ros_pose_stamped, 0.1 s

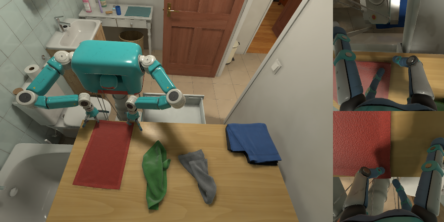R 283 -107 851, 9 8 -99, -73 -68 -11, 29, tips 0 -20 123, 96 0 108, 0 22 123, -96 0 108. L 289 160 855, 9 -9 -99, -71 70 -12, 30, tips 0 21 123, 96 0 109, 0 -22 123, -94 0 111. Base. Camera 883 376 1881, -57 2 -82, -3 100 4
right_pose: {position: {x: 0.2831, y: -0.1075, z: 0.8512}, orientation: {x: -0.915, y: 0.400, z: -0.024, w: 0.052}}
right_gripper: {position: 0.0288}
right_thumb: {thumb_x: 0.0000, thumb_y: -0.0202, thumb_z: 0.1228}
right_index: {index_x: 0.0964, index_y: 0.0000, index_z: 0.1084}
right_middle: {middle_x: 0.0000, middle_y: 0.0220, middle_z: 0.1229}
right_ring: {ring_x: -0.0962, ring_y: 0.0000, ring_z: 0.1083}
left_pose: {position: {x: 0.2891, y: 0.1601, z: 0.8547}, orientation: {x: -0.386, y: 0.920, z: -0.056, w: 0.024}}
left_gripper: {position: 0.0298}
left_thumb: {thumb_x: 0.0000, thumb_y: 0.0212, thumb_z: 0.1229}
left_index: {index_x: 0.0962, index_y: 0.0000, index_z: 0.1087}
left_middle: {middle_x: 0.0000, middle_y: -0.0220, middle_z: 0.1234}
left_ring: {ring_x: -0.0936, ring_y: 0.0000, ring_z: 0.1109}
base: {forward: 0.0000, left: 0.0000, turn_left: 0.000}

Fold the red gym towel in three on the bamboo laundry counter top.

right_pose: {position: {x: 0.2832, y: -0.1080, z: 0.8481}, orientation: {x: -0.915, y: 0.400, z: -0.022, w: 0.048}}
right_gripper: {position: 0.0211}
right_thumb: {thumb_x: 0.0000, thumb_y: -0.0162, thumb_z: 0.1238}
right_index: {index_x: 0.0959, index_y: 0.0000, index_z: 0.1079}
right_middle: {middle_x: 0.0000, middle_y: 0.0170, middle_z: 0.1230}
right_ring: {ring_x: -0.0970, ring_y: 0.0000, ring_z: 0.1081}
left_pose: {position: {x: 0.2897, y: 0.1600, z: 0.8532}, orientation: {x: -0.386, y: 0.920, z: -0.058, w: 0.025}}
left_gripper: {position: 0.0210}
left_thumb: {thumb_x: 0.0000, thumb_y: 0.0172, thumb_z: 0.1234}
left_index: {index_x: 0.0960, index_y: 0.0000, index_z: 0.1089}
left_middle: {middle_x: 0.0000, middle_y: -0.0160, middle_z: 0.1234}
left_ring: {ring_x: -0.0970, ring_y: 0.0000, ring_z: 0.1076}
base: {forward: -0.0001, left: 0.0000, turn_left: 0.000}
